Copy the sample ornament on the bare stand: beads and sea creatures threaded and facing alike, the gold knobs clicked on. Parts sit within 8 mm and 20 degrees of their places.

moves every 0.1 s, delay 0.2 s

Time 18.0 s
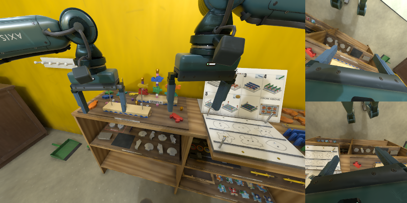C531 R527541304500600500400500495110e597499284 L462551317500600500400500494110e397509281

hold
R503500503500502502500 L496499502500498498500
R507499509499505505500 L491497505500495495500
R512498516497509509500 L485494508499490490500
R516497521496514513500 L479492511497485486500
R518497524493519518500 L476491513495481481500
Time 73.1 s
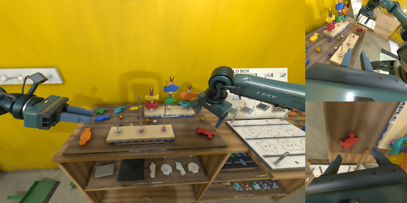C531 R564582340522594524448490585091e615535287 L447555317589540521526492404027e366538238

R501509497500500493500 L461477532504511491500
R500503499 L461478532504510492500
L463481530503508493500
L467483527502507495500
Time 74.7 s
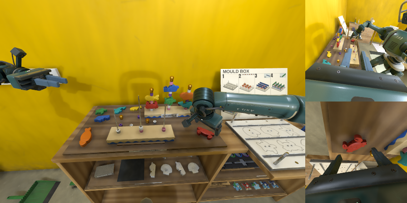C531 R565592338541587528445500583091e610537293 L413537343599516495495500400027e380532273

R500513500
R500508500
R500504500
hold
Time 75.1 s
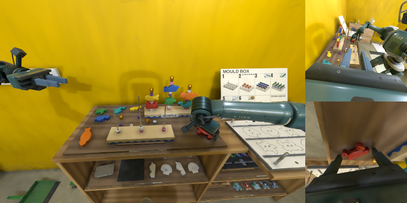C531 R565599337541587528444499583091e610541293 L413537343599516495495500400027e380532273

hold
R500500500500500500497
hold
R500500500500500500497
R500500500500500500497
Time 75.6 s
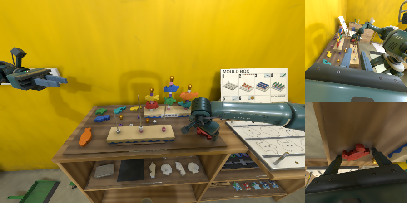C531 R565600337541587528444499583088e610541293 L413537343599516495495500400027e380532273

hold
R500500500500500500497
hold
R500500500500500500497
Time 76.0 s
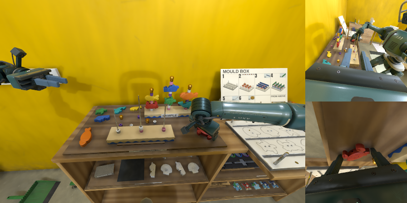C531 R565600337541587528444499583082e610541293 L413537343599516495495500400027e380532273

hold
R500500500500500500497
hold
R500500500500500500497
R500500500500500500497
R500500500500500500497
R500500500500500500497
R500500500500500500497
hold
R500500500500500500497
hold
R500497500
R499489500
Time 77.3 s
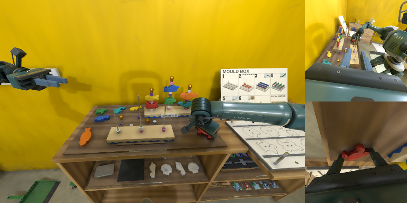C531 R565600337541587528444499583077e610541293 L413537343599516495495500400027e380532273

R497478500501501501500
R491469500504504503500
R484461499508508506500e493482503
R478455499512512508500e491471503 Le501496500
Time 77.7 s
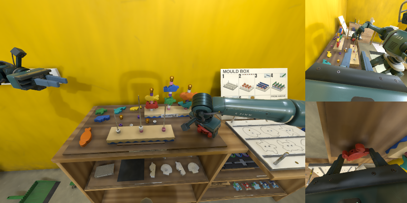C531 R564594337541587529445498584077e610540293 L413537343599516495495500400027e380532273

R475451500514515511500e488462501
R474450501516517514500e488464499 L500500500
R474451501517519517500e490469497
R473451500518520519500e491470495
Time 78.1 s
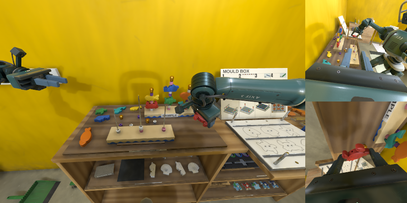C531 R555574337535586537463476590077e607528294 L413537343599516495495500400027e380531273

R474451500518521520500e490473495
R474453500517521521500e490478496
R474456501516521523500
R472461501516520524500
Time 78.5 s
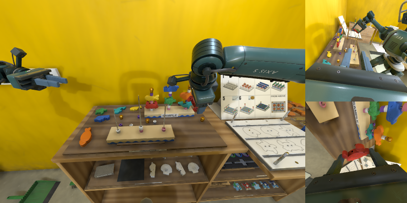C531 R544554338525583550500448586077e602516292 L413537343599516495495500400027e380531273

R469467500515520525500
R466474499514519526500
R462479499513519526500
R458486500512518527500
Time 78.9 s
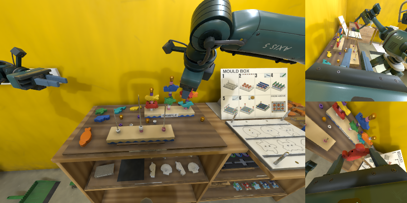C531 R533540338514578561538439569077e597509292 L413537343599516495495500400027e380531273

R454491499511517528500
R451496498510516530500
R448498498509516530500
R445498498508515531500
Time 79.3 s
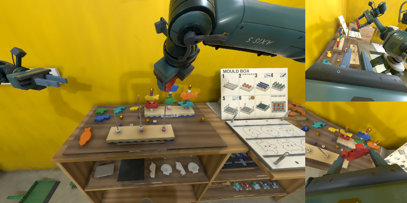C531 R513533337501569573579455541077e588506296 L413537343599516495495500400027e380531273

R443498498507514531500e459498511
R443498497506512530500
R444500497505511528500
R444504497504509527500
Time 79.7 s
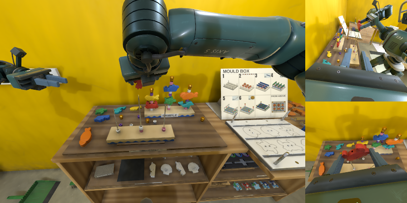C531 R490532336489559580598492519077e572506301 L413537343599516495495500400027e380531273

R448512497503508524500
R456525497502505518500
R468536498501503511500
R482541499
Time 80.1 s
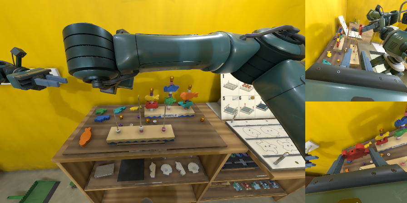C531 R467535335480549585596527506077e553509304 L413537343599516495495500400027e380531273

R493538500
R499530500e497511504
R500519500
R500508500
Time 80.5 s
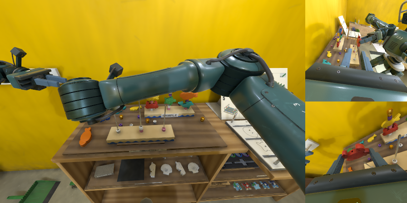C531 R461551335479547585594534505077e544517307 L413537343599516495495500400027e380531273

hold
hold
hold
hold
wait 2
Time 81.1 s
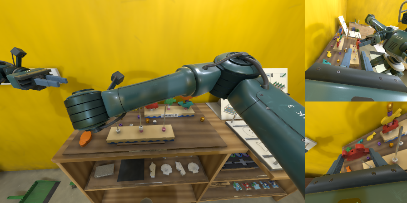C531 R461555334479548585594533505077e543519308 L413537343599516495495500400027e380531273

R500500499
R501502497500500501500
R501503495
R501503495
R500503496
R500505498
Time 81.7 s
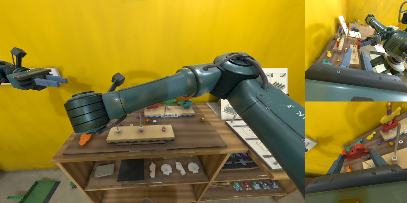C531 R461555333478547585594534505077e544519308 L413537343599516495495500400027e380531273

R500506499
R500506499
R500506499
R500506500
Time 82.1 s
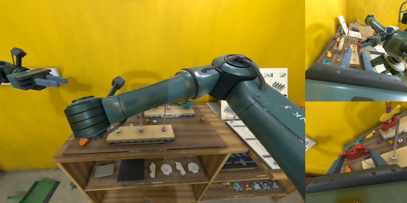C531 R461557332478548585594534505077e543520308 L413537343599516495495500400027e380531273

R500506500
hold
hold
R500500500
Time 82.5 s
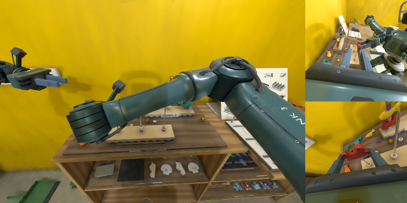C531 R461560332478547585594534505077e543521308 L413537343599516495495500400027e380531273

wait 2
R500504500
R500510500
R500514500499500500500
R500515501
R500519501
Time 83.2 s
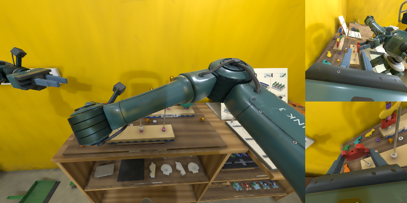C531 R461562332478548585594534505077e542522309 L413537343599516495495500400027e380531273

R500524500
R500528500e496511502
R500530500
R500529500500500499500
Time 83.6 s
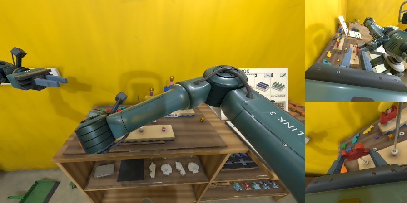C531 R461569332478548585594534505077e541527310 L413537343599516495495500400027e380531273

R500526500
R500519500
R500513500500500500514
R500507500
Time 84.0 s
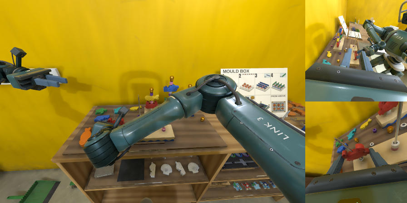C531 R461582332479549585594533504077e539532310 L413537343599516495495500400027e380531273

hold
hold
hold
hold
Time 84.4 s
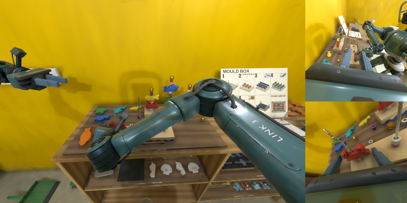C531 R461585332479549585594534504091e539534310 L413537343599516495495500400027e380531273

R502495493 L504505504502499503540
R504490485 L509511509505498506540
R505482479 L514518514508498511540
R505474478500501501500e499484497 L517524519511497516540
R503463480e499478495 L519528522514497521540
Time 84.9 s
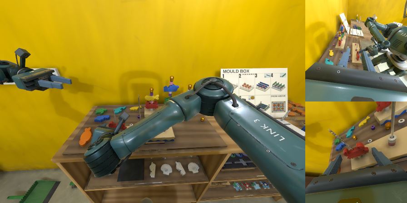C531 R462583328479549585594533505091e539533310 L416540346598522498497504400041e381531273

R502454482e501472493 L520530523517497525540
R507449485499500499500e507460489 L519530524518499527540
R514449489499498499500e519460490 L517529523517500529533
R526458498499492499500 L515527521516501529500
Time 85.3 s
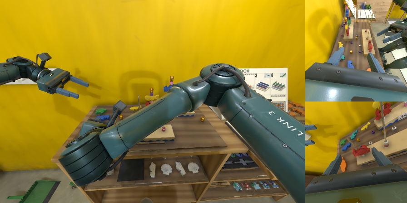C531 R464566320479549585594534504091e539525308 L424552355586551509495524403077e382527275

R537470508499484498500 L514525520515502530500
R544481516500479498500 L513525521513503531500
R547489519501476498500 L512524520512503531500
R547494520501474498500 L511524520510504531500e524485516
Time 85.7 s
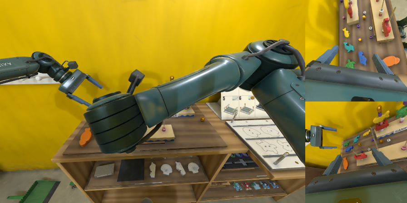C531 R476550320467550580593532518091e557513307 L430563364558579521478540411105e386521277

R547494520502472499500 L511522519509505531500e527490520
R543494518504473500500 L511521518506505529500e528496521
R539494515505475500500 L510518516505505526500e528499521
R535494513505477501500 L509516515503504523500e529501520
